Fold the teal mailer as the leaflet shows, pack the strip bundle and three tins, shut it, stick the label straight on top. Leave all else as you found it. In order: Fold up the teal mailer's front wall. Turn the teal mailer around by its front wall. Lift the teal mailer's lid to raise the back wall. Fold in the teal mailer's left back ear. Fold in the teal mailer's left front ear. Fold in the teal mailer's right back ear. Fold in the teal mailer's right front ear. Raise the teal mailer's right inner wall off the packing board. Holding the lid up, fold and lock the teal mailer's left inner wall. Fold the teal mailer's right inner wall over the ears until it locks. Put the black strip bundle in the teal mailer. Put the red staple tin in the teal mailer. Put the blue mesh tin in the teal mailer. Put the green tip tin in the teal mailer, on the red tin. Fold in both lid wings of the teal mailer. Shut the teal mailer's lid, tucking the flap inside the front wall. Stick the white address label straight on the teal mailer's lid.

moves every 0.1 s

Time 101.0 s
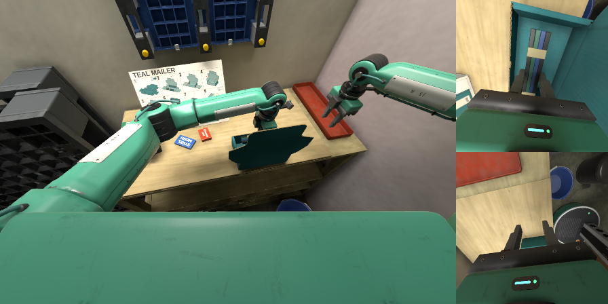C558 R602618360500600500519500402044e649550280 L536636353500600500519500402031e445585329 E500557

L499505494497500499500
L500511488492500498500
L501519482487500497500
L502525477484501497500
L503528474483501497500
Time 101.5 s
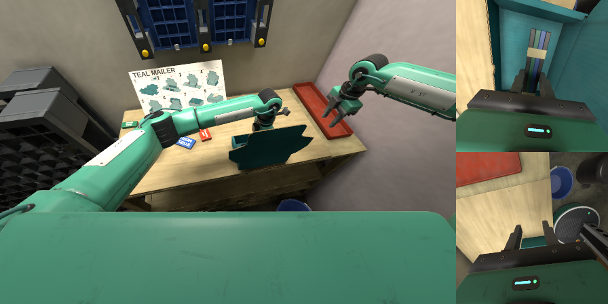C558 R602618360500600500519500402044e649550280 L536644346503598482518482403031e446592326 E500557

L502527477486500497500
L501523485492500498500
L500518492496500499500
L500513496
L499509498500500500511
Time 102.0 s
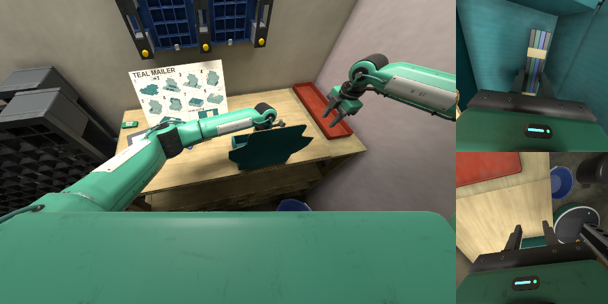C558 R602618360500600500519500402044e649550280 L538657339506594468517467407031e447600322 E500557

hold
hold
hold
L498494501
L498483503
